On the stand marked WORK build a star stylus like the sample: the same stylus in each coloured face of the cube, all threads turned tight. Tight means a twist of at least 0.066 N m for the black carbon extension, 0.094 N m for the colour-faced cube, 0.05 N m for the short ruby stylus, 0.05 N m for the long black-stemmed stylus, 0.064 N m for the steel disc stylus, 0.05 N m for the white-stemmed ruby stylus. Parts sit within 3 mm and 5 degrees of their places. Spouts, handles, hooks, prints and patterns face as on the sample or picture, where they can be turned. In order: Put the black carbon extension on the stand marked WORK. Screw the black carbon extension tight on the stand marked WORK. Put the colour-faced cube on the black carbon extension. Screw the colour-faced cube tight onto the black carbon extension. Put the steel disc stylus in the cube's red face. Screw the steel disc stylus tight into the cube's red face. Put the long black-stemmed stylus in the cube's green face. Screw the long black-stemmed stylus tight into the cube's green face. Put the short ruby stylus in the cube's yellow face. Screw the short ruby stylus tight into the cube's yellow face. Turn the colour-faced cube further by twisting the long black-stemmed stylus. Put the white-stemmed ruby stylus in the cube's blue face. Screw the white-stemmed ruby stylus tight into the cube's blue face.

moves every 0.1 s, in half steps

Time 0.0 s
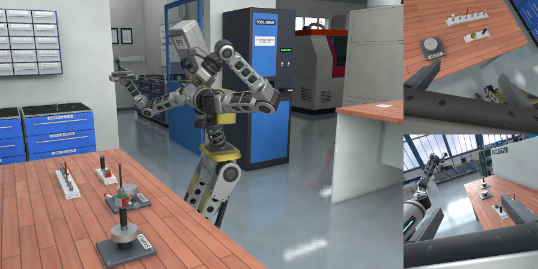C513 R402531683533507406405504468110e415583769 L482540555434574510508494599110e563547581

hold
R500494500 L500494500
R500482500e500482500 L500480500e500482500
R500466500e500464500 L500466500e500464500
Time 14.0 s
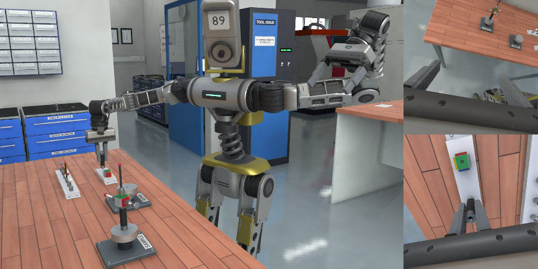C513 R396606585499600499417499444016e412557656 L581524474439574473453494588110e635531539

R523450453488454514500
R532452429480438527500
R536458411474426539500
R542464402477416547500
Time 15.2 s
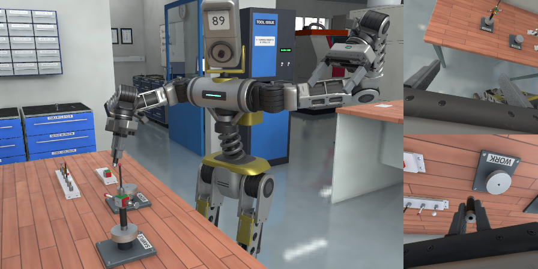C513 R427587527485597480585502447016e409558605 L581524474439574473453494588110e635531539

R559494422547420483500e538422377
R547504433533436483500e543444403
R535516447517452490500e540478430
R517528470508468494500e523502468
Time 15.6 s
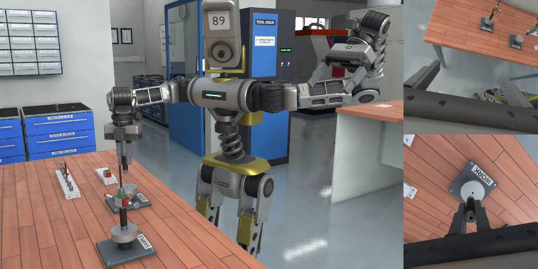C513 R438588513499600500599501490016e418546583 L581524474439574473453494588110e635531539

R506530491502482499500e507512492
R502518499
R500506500
R500500500500500500500
R498500501
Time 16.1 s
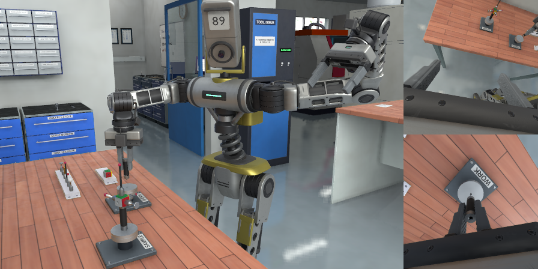C513 R438592512499600500600500495016e419547581 L581524474438574473453494588110e635531539

R498502501
R500508500500496500500
R500516500502490499500
R500522500502488499500
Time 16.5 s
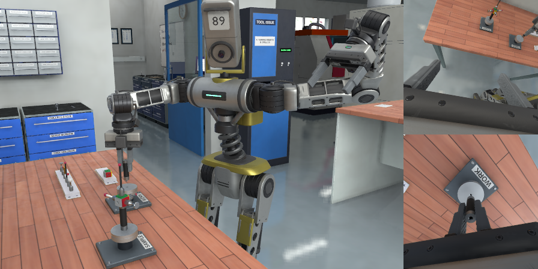C513 R438594513500600500600500499016e419548582 L581524474438574473453494588110e635531539

R500524500500488500500
R500520500500492500500
R500514500500496500500
R500510500
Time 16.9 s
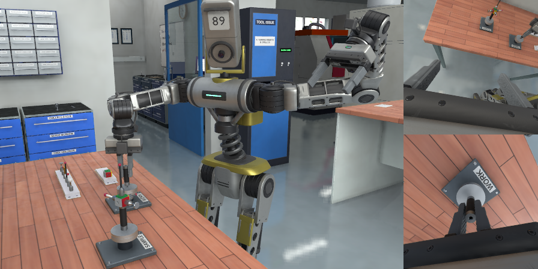C513 R438598513500600500600500505016e419550582 L581524474439574473453494588110e635531539

R500508500500508500500
R500506500500550500500
R500504500500592500500
R500504500500612500500
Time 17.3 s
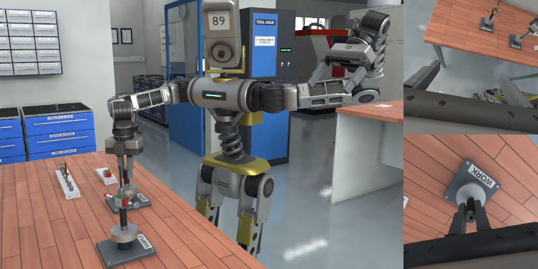C513 R438599513500600500595500470016e419551582 L581524474438574473453494588110e635531539

R500504500500618500500
R500504500500618500500
R500504500500616500500
R500504500500616500500
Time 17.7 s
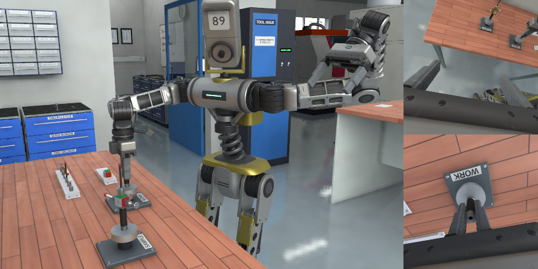C513 R438599512500600500537500407016e419552582 L581524474438574473453494588110e635531539

R500504500500618500500e504518499
R502504499500618500500
R500504500500618500500
R499504498500618500500
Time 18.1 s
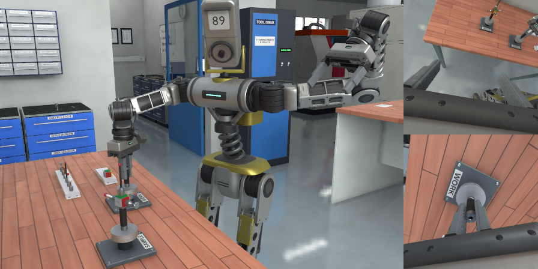C513 R438599512501600500451500413016e420555582 L581524474439574473453494588110e635531539

R499504498500616500500
R499504498500616500500
R499504498500618500500
R499504498500618500500
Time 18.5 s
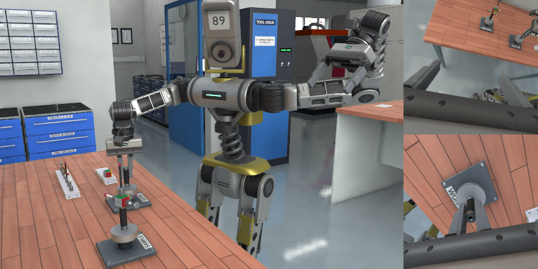C513 R438599512501600499402500482016e421558582 L581524474438574473453494588110e635531539

R499504498500618500500e500504503
R499504498498618501500
R499504498500618500500
R499504498500616500500e498496501
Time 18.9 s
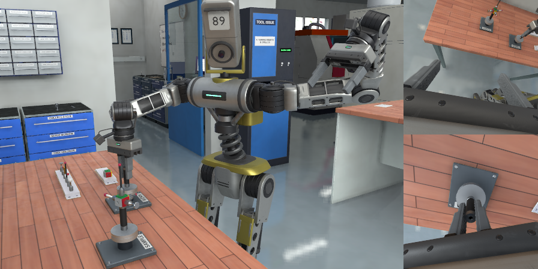C513 R437599512500600499424500565016e421559581 L581524474438574473453494588110e635531539

R497504500498616501500
R498504501500618500500
R498504501500618500500e498496501
R498502501500618500500
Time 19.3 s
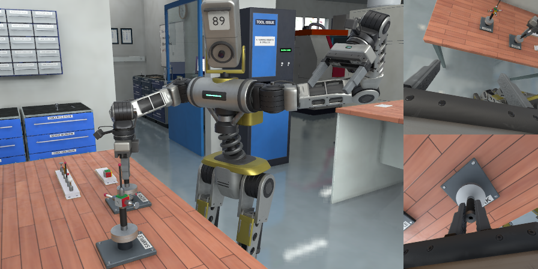C513 R437599512499600499502501600016e421558582 L581524474438574473453493588110e635531539

R498502501500618500500
R500502500501616502500
R500502500500608500500
R500502500500568500500
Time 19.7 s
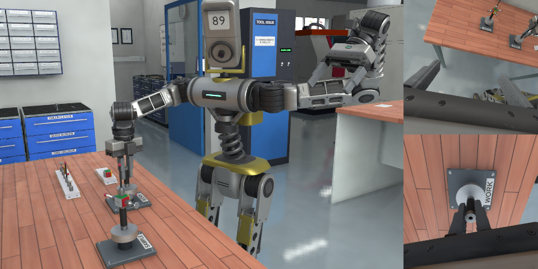C513 R437599513499600500577500564016e422560581 L581524474439574473453494588110e635531539

hold
hold
R498502501500500500500
R498502501500500500510
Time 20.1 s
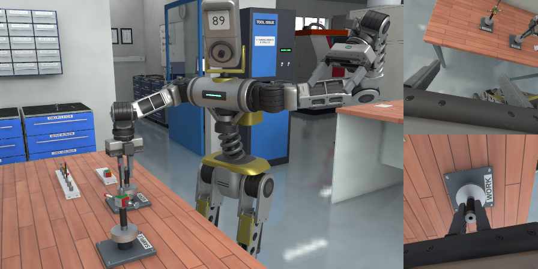C513 R437599513500600500583500555016e422560581 L581524474438574473453494588110e635531539

R500502500500500500509
R500502500
hold
hold
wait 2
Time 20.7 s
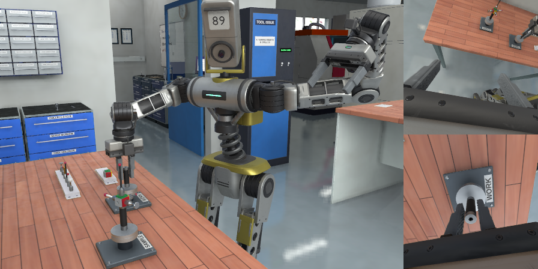C513 R437599513500600500583500555025e422560581 L581524474439574473453494588110e635531539

R500500500500452500500
R500500500500402500500
R500498500502386499500
R500498500502384499500
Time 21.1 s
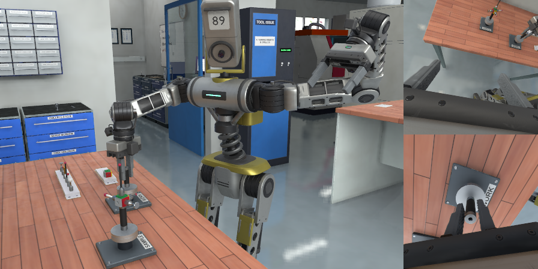C513 R437599513500600500539500592025e421558581 L581524474439574473453494588110e635531539

R500500500500384500500
R500500500500386500500
R499500498500386500500
R500500500500384500500
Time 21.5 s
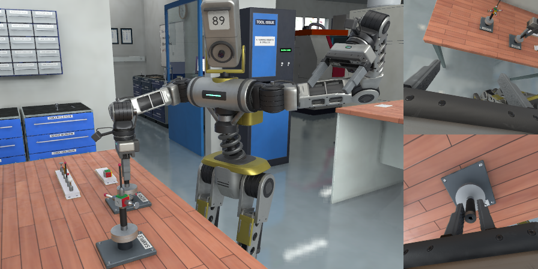C513 R437599513499600500454500589025e420555582 L581524474439574473453494588110e635531539

R500500500502384499500
R500498500502384499500
R500498500500384500500
R500500500499384498500
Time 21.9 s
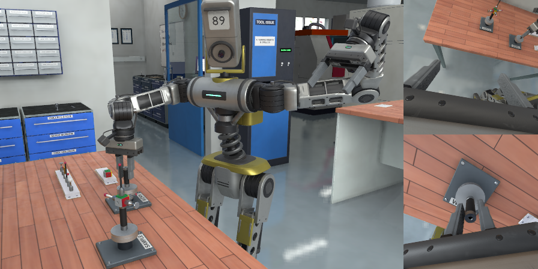C513 R437599513499600500402499521025e419552582 L581524474439574473453494588110e635531539

R502500499500384497500
R500500500500386500500
R500500500500386500500
R500500500500384500500
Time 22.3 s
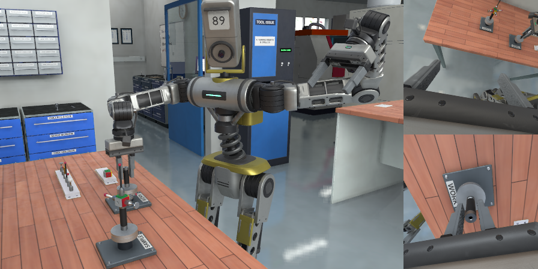C513 R437599513500600500422500438025e419550582 L581524474439574473453494588110e635531539

R500500500500384500500
R500498500500384500500
R500498500500384500500
R500500500502390499500
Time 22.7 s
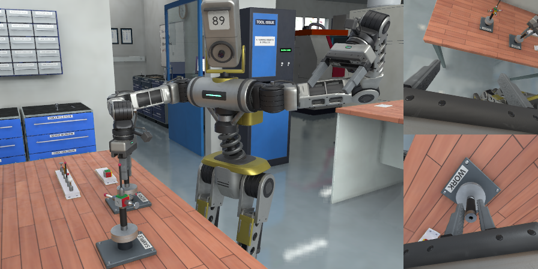C513 R438599513500600500499500400025e418549582 L581524474439574473453494588110e635531539

R500500500502416499500
R502500499500444500487
R500500500500470500500
hold
